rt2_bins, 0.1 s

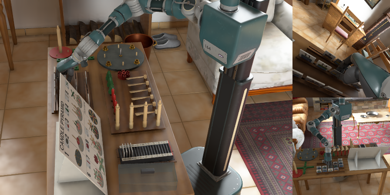R 549 -477 61, 5 -4 -100, 88 -48 7, 1, tips 15 38 125, 24 53 126, 7 54 126, -10 41 66, -21 39 59. Base. Camera 1134 878 1155, -48 -61 -63, -81 59 5

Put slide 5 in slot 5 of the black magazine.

0 128 128 129 128 128 128 255 128 129 127 127 128 127 127 129 127 128 128 128 128 128 128 128 128 128
